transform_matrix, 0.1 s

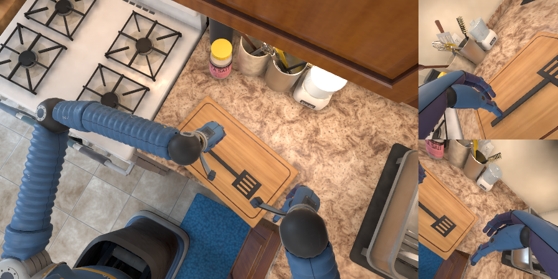R 623 -386 280, -26 2 -97, 93 -26 -26, 56, tips 15 5 144, 23 77 142, 6 77 142, -10 78 137. L 711 -114 129, -8 2 -100, -96 25 8, 31, tips 15 -18 145, 23 -63 142, 6 -63 142, -10 -64 137. Camera 563 -197 1049, 17 10 -98, 46 -89 -1
right matrix: 0.259 0.931 -0.259 0.623 0.965 -0.262 0.021 -0.386 -0.049 -0.256 -0.966 0.280; gripper: 0.056; thumb: 0.015 0.005 0.144; index: 0.023 0.077 0.142; middle: 0.006 0.077 0.142; ring: -0.010 0.078 0.137
left matrix: -0.256 -0.963 -0.080 0.711 -0.967 0.255 0.023 -0.114 -0.002 0.083 -0.997 0.129; gripper: 0.031; thumb: 0.015 -0.018 0.145; index: 0.023 -0.063 0.142; middle: 0.006 -0.063 0.142; ring: -0.010 -0.064 0.137

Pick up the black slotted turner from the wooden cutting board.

right matrix: 0.259 0.931 -0.259 0.623 0.965 -0.263 0.020 -0.386 -0.049 -0.255 -0.966 0.281; gripper: 0.057; thumb: 0.015 0.006 0.144
left matrix: -0.261 -0.962 -0.080 0.701 -0.965 0.260 0.025 -0.133 -0.003 0.083 -0.997 0.104; gripper: 0.029; thumb: 0.015 -0.018 0.144
